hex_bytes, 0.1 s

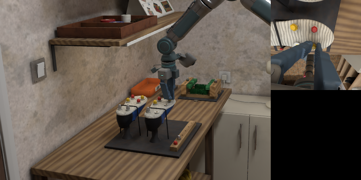R 134 566 1746, 4 100 5, 59 -6 80, 12. Camera 1557, -1 29 96, 100 5 0

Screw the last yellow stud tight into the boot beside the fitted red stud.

800800800800800800E63
